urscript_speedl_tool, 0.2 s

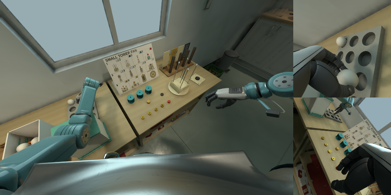R 336 422 249, -2 100 3, -89 -3 46, 25, tips 15 27 125, 21 67 125, 5 67 125. L -417 596 354, -4 97 -24, 99 0 -14, 34, tips 15 -21 124, 21 -70 125, 4 -69 125. Base. Head -3 55. Camera 675, 0 82 58, 100 0 0

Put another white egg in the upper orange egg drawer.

speedl(in_tool([0.000, 0.000, 0.000, 0.00, 0.00, 0.00]), a=5) # right
rq_move(187) # right
set_thumb([0.000, 0.000, 0.000]) # right
set_index([0.000, 0.000, 0.000]) # right
set_middle([0.000, 0.000, 0.000]) # right
speedl(in_tool([-0.002, -0.001, -0.005, 0.00, 0.00, 0.00]), a=5) # left
rq_move(204) # left
set_thumb([0.000, 0.000, 0.000]) # left
set_index([0.000, 0.000, 0.000]) # left
set_middle([0.000, 0.000, 0.000]) # left
set_base([0.000, 0.000, 0.00])
set_head([0.00, 0.00])
